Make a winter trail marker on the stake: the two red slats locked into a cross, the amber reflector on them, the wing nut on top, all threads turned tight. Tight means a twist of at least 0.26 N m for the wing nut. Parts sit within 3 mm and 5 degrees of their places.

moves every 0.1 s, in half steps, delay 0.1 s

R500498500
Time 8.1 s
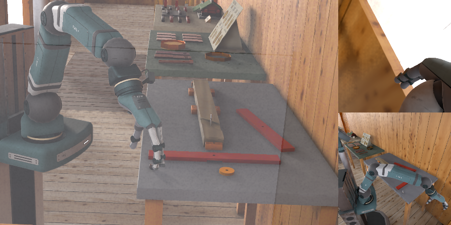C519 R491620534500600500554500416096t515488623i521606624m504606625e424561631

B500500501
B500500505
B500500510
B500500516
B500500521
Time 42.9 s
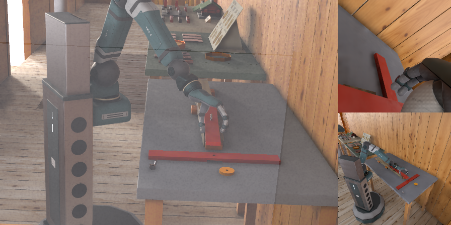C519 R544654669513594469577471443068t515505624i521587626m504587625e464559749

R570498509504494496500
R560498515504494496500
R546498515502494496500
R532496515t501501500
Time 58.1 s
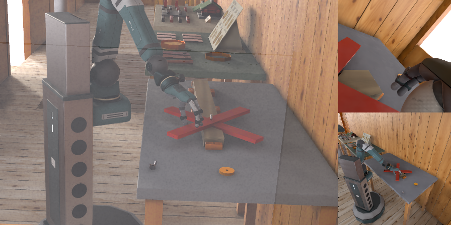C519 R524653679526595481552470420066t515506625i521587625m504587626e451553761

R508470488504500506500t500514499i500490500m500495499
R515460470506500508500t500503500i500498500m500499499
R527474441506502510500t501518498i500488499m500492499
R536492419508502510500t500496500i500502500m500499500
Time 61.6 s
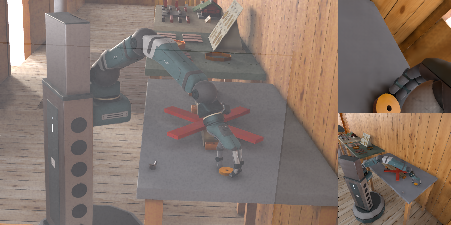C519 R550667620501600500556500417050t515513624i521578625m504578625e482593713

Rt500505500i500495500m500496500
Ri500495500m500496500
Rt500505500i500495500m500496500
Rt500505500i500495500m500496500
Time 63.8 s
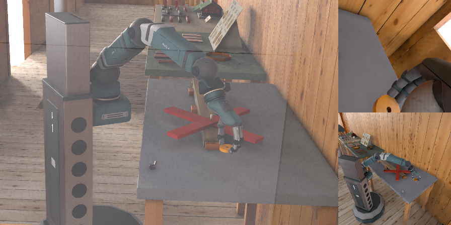C519 R549645627501600499557499418038t515517625i521570625m504571625e478580722

R490474594502492502500
R490490600502492502500t501512498i500492498m500496499
R490496600500490500500t501514498i500491498
R490498602500490500500
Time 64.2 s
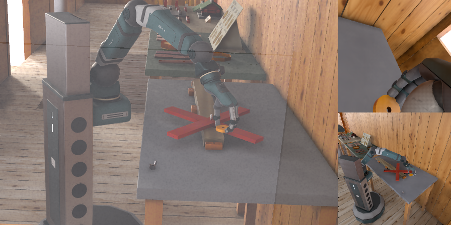C519 R547641644501600500561500421038t515517625i521570625m504571625e473569733

R490498602502490500500i499491498
R492498604502488502500
R492498604502488502500
R490498602502488500500
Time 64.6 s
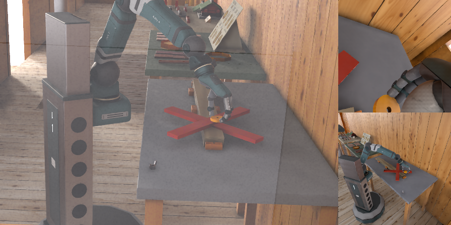C519 R545641667501600500568499426038t515517625i521570625m504570625e465560747

R490498600502486500500
R492498596500486500500
R496498582502488502500
R497496564502490502500
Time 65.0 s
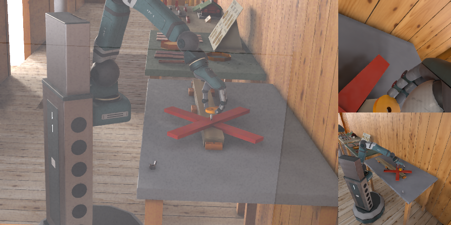C519 R542641688501600499575499433038t515517625i521570625m504570625e456555759

R501498536
R502498514t501512498i500492499
Rt500510499i500494499m500497499
hold
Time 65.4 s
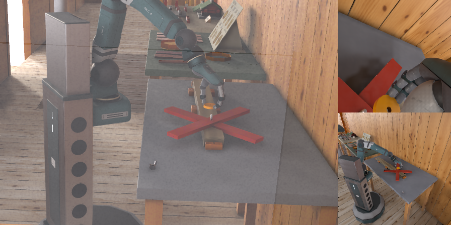C519 R541641697500600500578500437038t515517625i521570625m504570625e453554763

hold
hold
R506510514500496500500
R513522528500494500500
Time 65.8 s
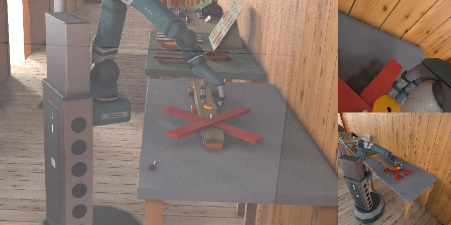C519 R542641697500600500578500437038t515517625i521570626m504570625e453554763

R510528524500494500500
R506526512
R502516506
R502504502
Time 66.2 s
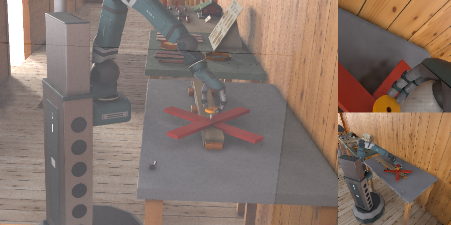C519 R543647701500600500580500440038t515517625i521570626m504570625e455554763

hold
hold
hold
R500502500
R500508500
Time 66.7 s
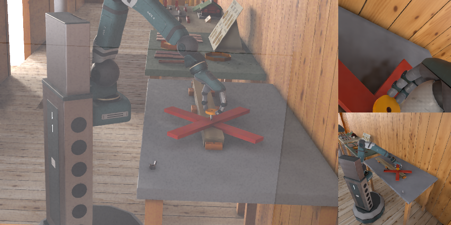C519 R544648701500600500580500440038t515517625i521570626m504570625e455554762

R500510500
R500508500
R500508500
R500510500
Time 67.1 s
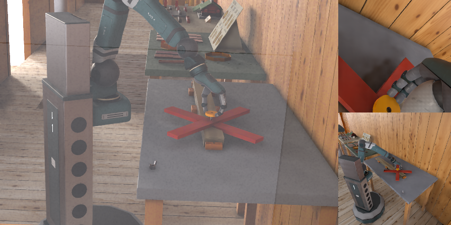C519 R544650701500600500580500440038t515517625i521570626m504570625e456554762

R500510500
R500508500
R500508500
R500508500
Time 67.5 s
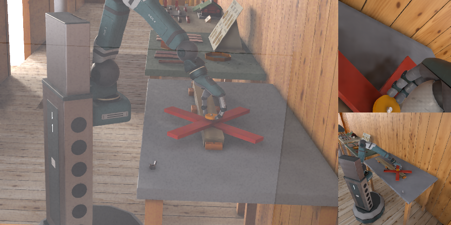C519 R544652701500600500580500440038t515517625i521570626m504570625e457554761

R500508500
R500508500
hold
hold
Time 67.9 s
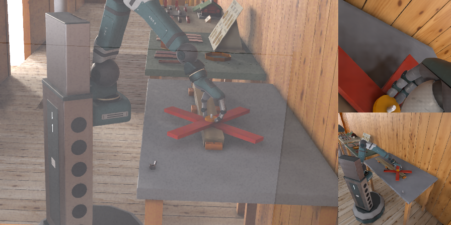C519 R544654701500600500580500440038t515517625i521570625m504570625e458555760

Rt501508499i499495499
Rt500503500i500498500m500499500
Rt500499500i500501500m500501500
Rt500497500i500503500m500503500
Rt500495500i500505500m500505500
R500500500t500493499i500511499m500509500
Rt500498500i500508500
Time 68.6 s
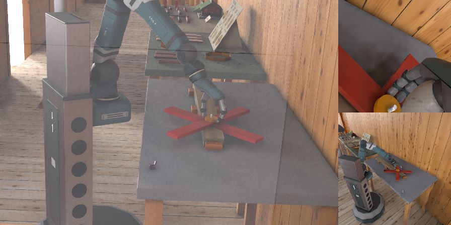C519 R544655701500600500580500440047t515513625i521574626m504575625e458555760

hold
R500494500
R500474500
R500454500t500501500
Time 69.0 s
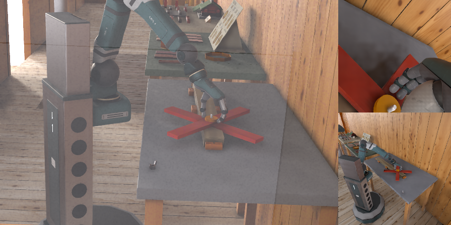C519 R544654701500600500580500440054t515512625i521581626m504581625e458555760

R500446502
R500452502
R500470500
hold
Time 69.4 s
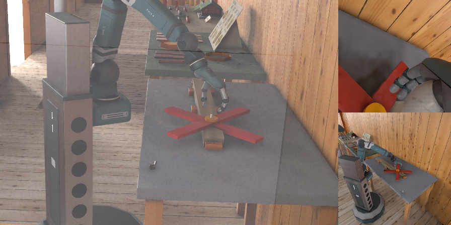C519 R544644701501600500580500440054t515512625i521581626m504581625e454554763

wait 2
Rt500499500i500501500
Rt500494501i498507501m500490497
Rt500486500i496516500m501471480
Rt500480499i495518499m502465460
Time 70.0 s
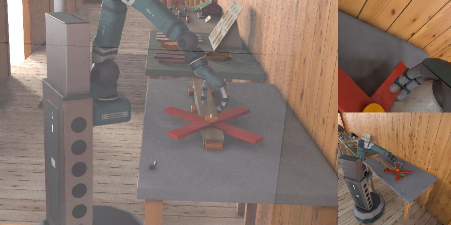C519 R544644701500600500580500440057t515509625i520586626m504574623e454554764

Rt500482497i496517497m502476457
Rt501488498m501491474
hold
Rm500500495
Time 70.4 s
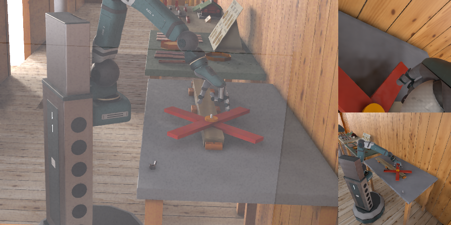C519 R544644701500600500580500440071t515488623i515605624m506543579e454554764

hold
hold
hold
R486498474500506500500t499505501i500496501
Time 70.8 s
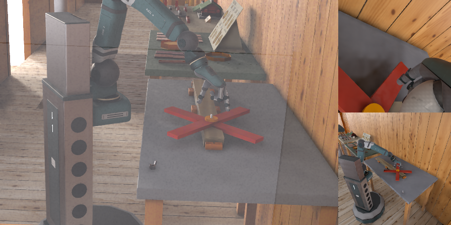C519 R544644701500600500580500440073t516487623i515606624m506544575e454554764

R469496449500514500500t499517502i500482502
R455496429500518500500
R448496417498520500500t500512500i500487500
R444496409498522500500t500509500i500489500
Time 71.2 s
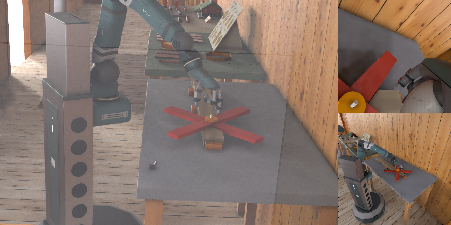C519 R537643690500600500573500432049t515503625i515589626m506544574e454554762

R442496407500522500500t500510500i500489500
R440496407500522500500t500510500i500495500
R440496409498522500500t500503500i500496500
R440496409498520500500t500502500
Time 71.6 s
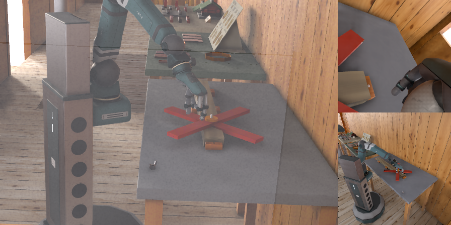C519 R525643671501600500560500420033t515514625i515579625m506544574e454555757

R440494407498520500500t500502500
R442496407498518500500t500499500
R442496409498518500500t500505499i500493499m500500499
R440496409498518500500t500502500i499500500m501500500
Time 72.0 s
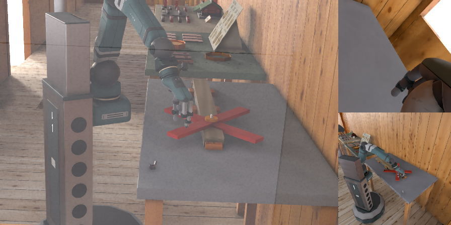C519 R511642649501600499547499412030t515515625i515576625m506544574e455558746

R440496409498516500500i500501500
R442502411498516500500
R444514415498514500500m499500500
R453542429498512500500m499500500
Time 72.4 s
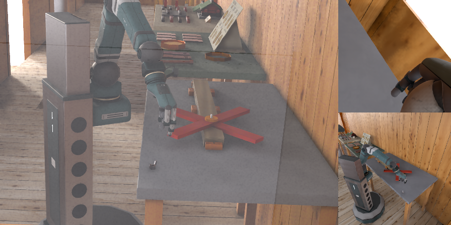C519 R501643632501600499537499407029t515516625i515577625m507544574e456561738

R465566447498508500500
R477568468500506500500
R486556482
R492530494
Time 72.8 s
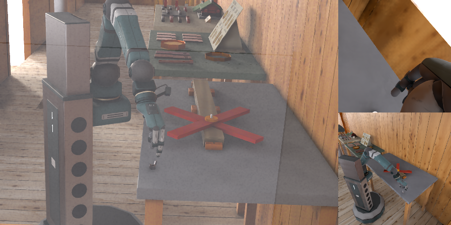C519 R494656622500600499531499405029t515516625i515577625m506544574e456567727

R498508498498500500500
R500498500
hold
R500502500
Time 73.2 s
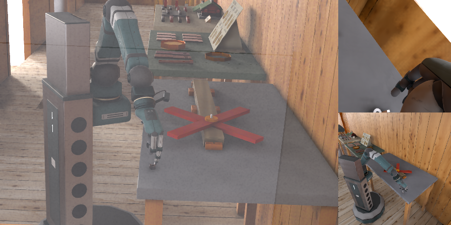C519 R494659621500600498531498405029t515516625i515577625m506544574e457569725

R500516502
R500532502
R500536500
R500530500
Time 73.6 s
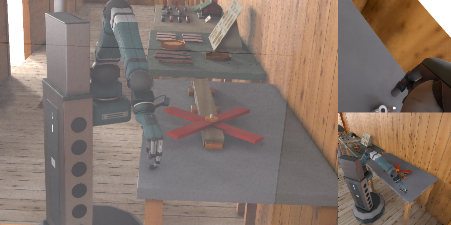C519 R494664621500600498531498405029t515516625i515577625m506544574e457570724

R498516502
hold
R500500500
hold
Rt500506500i500495500
